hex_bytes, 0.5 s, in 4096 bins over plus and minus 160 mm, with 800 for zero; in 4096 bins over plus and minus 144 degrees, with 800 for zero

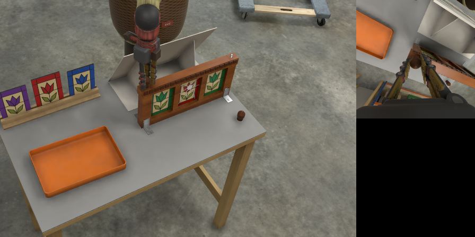R -13 1114 1142, 3 100 -1, 52 -1 85, 29. Base. Camera 1354, 7 75 66, 100 -9 0

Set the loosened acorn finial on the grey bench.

80B8037F47FD7FB470FFF800800800
